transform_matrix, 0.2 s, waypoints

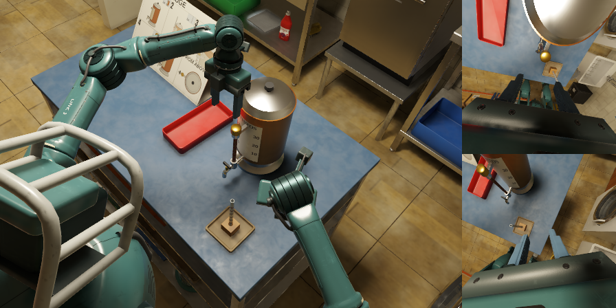R 456 -88 338, 33 27 -90, 64 -77 0, 40. L 527 198 344, -11 -11 -99, 14 -99 9, 62. Base. Camera 75 -329 1120, 39 43 -82, 77 -64 3
right matrix: 0.697 0.635 0.332 0.456 0.575 -0.772 0.269 -0.088 0.428 0.004 -0.904 0.338; gripper: 0.040
left matrix: 0.984 0.143 -0.108 0.527 0.131 -0.986 -0.107 0.198 -0.121 0.091 -0.988 0.344; gripper: 0.062
base: 0.000 0.000 0.000

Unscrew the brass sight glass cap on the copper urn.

right matrix: 0.698 0.635 0.332 0.456 0.575 -0.772 0.269 -0.088 0.427 0.003 -0.904 0.338
left matrix: 0.995 -0.065 -0.073 0.538 -0.070 -0.996 -0.056 0.196 -0.069 0.061 -0.996 0.334; gripper: 0.058
